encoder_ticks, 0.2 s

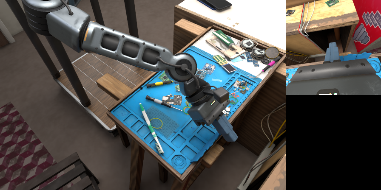R joints 65 90 -109 97 38 -34 -114, 990 -204 67, 79 -1 -62, 0 -100 0, 0. Torso joints 179. Camera 1039 -513 585, -48 39 -79, 71 70 -9
2789,3072,803,3153,2479,1659,747,0,179

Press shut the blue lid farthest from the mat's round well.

2831,3063,805,3213,2442,1637,764,0,179
